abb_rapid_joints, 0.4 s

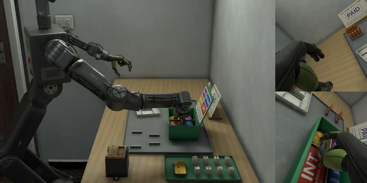R joints 46 42 -34 49 96 -71 -78, 563 -351 45, 6 12 -99, 48 87 13, 0, tips 33 78 94, 29 110 121, 5 40 64, -10 37 59, -22 38 54. L joints 70 66 -93 129 9 -45 78, 480 176 176, 39 -14 -91, -86 30 -42, 58, tips 15 -10 124, 24 -83 125, 6 -83 125, -10 -40 66, -21 -39 60. Torso joints 447. Base. Camera -183 -1641 778, 36 86 -35, 92 -39 -2
T_ROB_R: MoveAbsJ [45.5,41.5,-34.1,49.0,95.6,-70.9,-77.8], vmax, fine, tool0;
T_ROB_R: g_MoveTo 0.0;
T_ROB_R: Set_thumb [32.6,77.8,94.1];
T_ROB_R: Set_index [29.1,109.9,121.3];
T_ROB_R: Set_middle [5.4,40.0,64.0];
T_ROB_R: Set_ring [-9.9,37.4,58.8];
T_ROB_R: Set_little [-21.8,37.6,54.3];
T_ROB_L: MoveAbsJ [69.8,66.1,-92.7,128.6,8.7,-45.3,77.6], vmax, fine, tool0;
T_ROB_L: g_MoveTo 58.3;
T_ROB_L: Set_thumb [15.3,-10.1,124.2];
T_ROB_L: Set_index [23.7,-83.4,125.5];
T_ROB_L: Set_middle [6.2,-83.5,125.3];
T_ROB_L: Set_ring [-10.1,-40.2,65.8];
T_ROB_L: Set_little [-21.1,-39.4,59.5];
Set_torso [447.2];
Set_base [0.0,0.0,0.0];

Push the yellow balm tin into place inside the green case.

T_ROB_R: MoveAbsJ [45.6,41.0,-34.2,48.5,95.4,-70.6,-78.1], vmax, fine, tool0;
T_ROB_R: Set_thumb [32.5,77.8,94.1];
T_ROB_R: Set_index [29.2,109.8,121.4];
T_ROB_R: Set_middle [5.4,40.0,63.9];
T_ROB_R: Set_ring [-9.9,37.1,59.1];
T_ROB_R: Set_little [-21.5,37.6,54.3];
T_ROB_L: MoveAbsJ [69.8,66.0,-92.8,128.6,8.8,-45.3,77.5], vmax, fine, tool0;
T_ROB_L: Set_thumb [15.3,-9.6,124.0];
T_ROB_L: Set_index [23.6,-83.6,125.5];
T_ROB_L: Set_middle [6.2,-83.9,125.2];
T_ROB_L: Set_ring [-10.1,-40.1,65.6];
T_ROB_L: Set_little [-21.5,-39.5,58.9];
